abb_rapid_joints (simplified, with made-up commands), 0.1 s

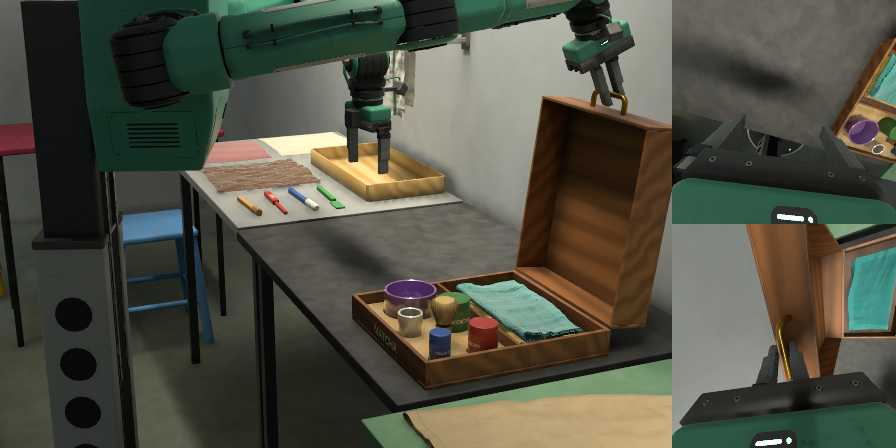R joints 100 3 -97 45 -87 71 -66, 835 15 421, 37 14 -92, -87 -30 -39, 17. L joints 103 62 -119 133 -98 73 -81, 415 269 244, 1 -1 -100, 47 -88 1, 110. Torso joints 747. Base. Camera 325 -1697 732, 1 95 -30, 100 -1 -1
T_ROB_R: MoveAbsJ [100.2,2.6,-97.2,44.8,-86.7,70.8,-65.9], v10, fine, tool0;
T_ROB_R: g_MoveTo 16.7;
T_ROB_L: MoveAbsJ [103.3,61.9,-119.1,132.8,-97.8,72.6,-81.4], v10, fine, tool0;
T_ROB_L: g_MoveTo 109.8;
Set_torso [746.6];
Set_base [0.0,0.0,0.0];

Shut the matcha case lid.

T_ROB_R: MoveAbsJ [100.2,2.3,-97.2,44.5,-86.7,71.0,-66.1], v20, fine, tool0;
T_ROB_R: g_MoveTo 12.7;
Set_base [0.0,-0.1,0.0];
